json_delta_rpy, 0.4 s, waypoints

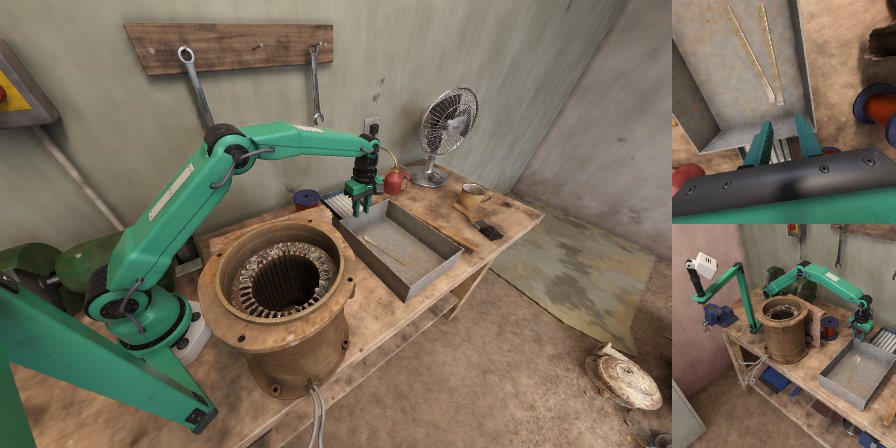R 569 -195 140, 0 0 -100, -94 34 0, 32. Camera 48 -471 594, 61 44 -66, 59 -81 0

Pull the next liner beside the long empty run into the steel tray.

{"arm": {"position": {"x": 0.2, "y": -0.1, "z": 13.8}, "rotation": {"roll": 0.0, "pitch": 0.1, "yaw": 0.0}}}
